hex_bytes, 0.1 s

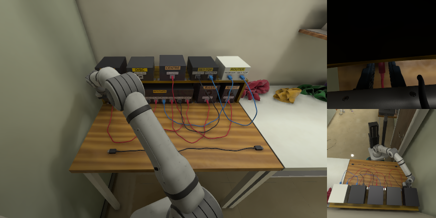R -324 540 699, 9 92 37, 99 -10 1, 24. Base. Head -21 41. Camera 1359, 0 66 76, 100 0 0

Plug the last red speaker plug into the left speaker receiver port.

7D88017DC80D803806C7F800800800800800
